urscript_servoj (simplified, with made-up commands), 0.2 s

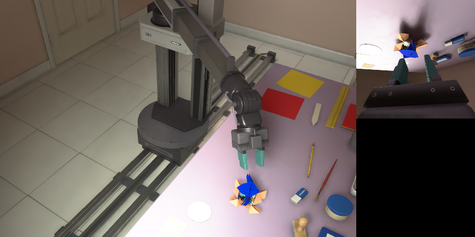R joints -50 215 215 -2 -61 3, 639 706 848, 33 36 -87, -74 68 0, 40. Torso joints 538. Base. Camera 1357 907 1615, -64 -41 -64, -55 84 1
servoj([-0.8810, 0.215, 0.215, -0.0322, -1.0641, 0.0596])
rq_move(147)
set_torso([0.538])
set_base([0.000, 0.000, 0.0000])

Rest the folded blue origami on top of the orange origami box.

servoj([-0.8809, 0.217, 0.217, -0.0313, -1.0796, 0.0591])
set_torso([0.566])
set_base([0.000, 0.000, -0.0001])
